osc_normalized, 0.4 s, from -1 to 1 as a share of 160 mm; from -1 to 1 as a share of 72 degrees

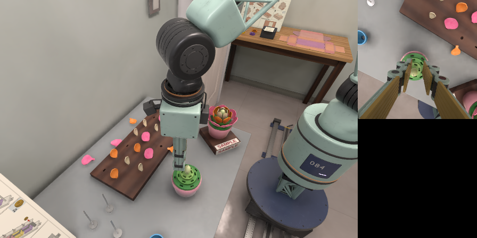R 596 -494 150, -1 0 -100, -92 -38 1, 27. Camera 907 -343 636, -65 -33 -68, -48 88 3

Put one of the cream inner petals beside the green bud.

[0.108, -0.618, -0.213, 0.013, 0.002, -0.178, 0.69]
